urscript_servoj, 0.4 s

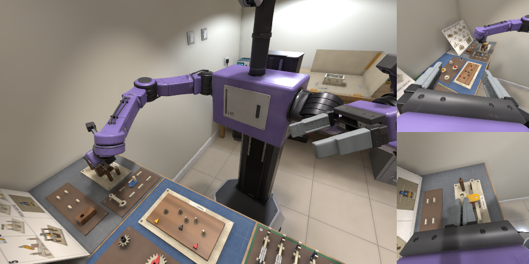R joints 97 30 79 74 1 140 62, 630 -312 101, 15 -74 -66, -98 -20 0, 8. L joints 141 113 82 136 105 72 -52, 380 276 326, 65 -69 -32, -76 -57 -29, 94. Torso joints 650. Base. Camera 705 318 537, -57 -59 -57, -68 73 -7
servoj([1.6999, 0.5174, 1.3716, 1.2860, 0.0238, 2.4477, 1.0793]) # right
rq_move(234) # right
servoj([2.4614, 1.9759, 1.4304, 2.3744, 1.8403, 1.2543, -0.9067]) # left
rq_move(0) # left
set_torso([0.650])
set_base([0.000, 0.000, 0.0000])

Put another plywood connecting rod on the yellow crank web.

servoj([1.6774, 0.5169, 1.3774, 1.2840, 0.0204, 2.4337, 1.0977]) # right
rq_move(255) # right
set_base([0.000, 0.000, -0.0005])
